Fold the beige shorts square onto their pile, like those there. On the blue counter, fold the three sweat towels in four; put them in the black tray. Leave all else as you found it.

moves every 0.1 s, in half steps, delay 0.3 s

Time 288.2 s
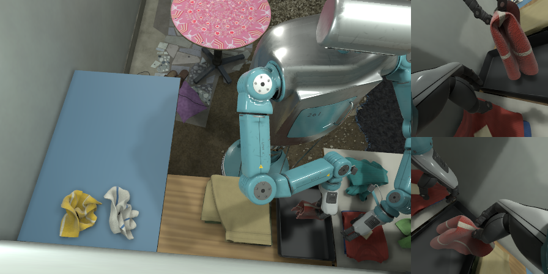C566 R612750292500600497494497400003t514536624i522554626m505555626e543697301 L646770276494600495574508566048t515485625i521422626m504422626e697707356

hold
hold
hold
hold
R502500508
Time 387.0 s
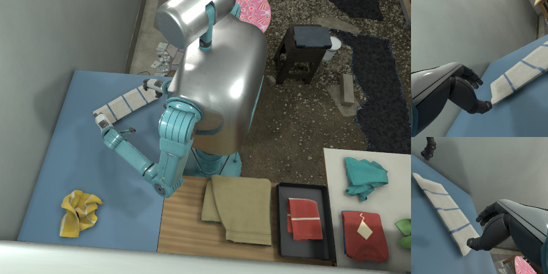C566 R437779440470594517417465543046t515516624i521577625m504577625e519745478 L388777393473592530561540432047t515484624i521422625m504422625e470744316

R480490502499472488500e474478542 L511488483495498495500
R476492503499470488500 L510488481495498495500
R474492503497470488500 L510486479494498493500
R474492503498472490500 L510486479494496493500
R472490502498472490500 L512488479495498495500
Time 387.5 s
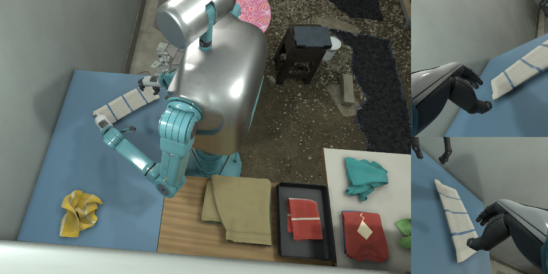C566 R434777440475596510406474523046t515516624i521577625m504577625e514740488 L390774389476594525564535432047t515484624i521422625m504422625e472743315

R472492502498470490500 L514488479495498495500
R470490502497470488500 L513486477493498495500
R468492503497472488500 L513486475493496495500
R465490501498472490500 L513488475495496495500
R467492501498472490500 L513488475495498495500
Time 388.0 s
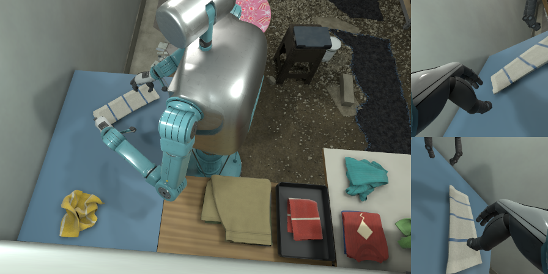C566 R427775440483599503401483497046t515516624i521577625m504577625e506733497 L393771384480596520567528432047t515484624i521422625m504422625e473742311

R474492502498476490500 L510488479495498495500
R480494502499484494500 L509492484
R490498500500492498500
L502498498500500498500
hold
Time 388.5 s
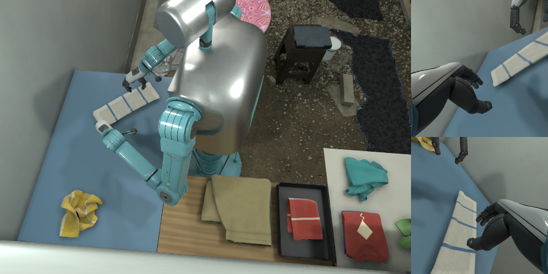C566 R419772440492600498404492474046t515516624i521577625m504577625e496726501 L396768377484598515570522432047t515484624i521422625m504422625e474741307

hold
hold
R493506497500498498500t500494500i500506500m500506500
R482514494500494498500t500491500i500509500m500509500
R471522490502490498500
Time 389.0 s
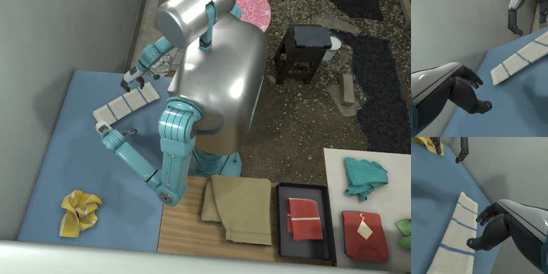C566 R418772440493600498404492472046t515516624i521577625m504577625e496726501 L397767377485598514570521432047t515484624i521422625m504422625e474741307

R467528489502488498500
R465532487501486496500
R465534487501484496500
R463534488501484496500
R465536487501482496500
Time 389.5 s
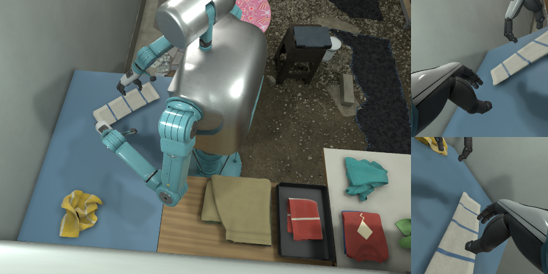C566 R412777438495600498407495465063t515508624i521586625m504586625e489726497 L397767377485598514570521432047t515484624i521422625m504422625e474741307

R469538488501480496500
R473540489501480496500
R478542492502484498500e468492476
R484544493502490500500
R491538496
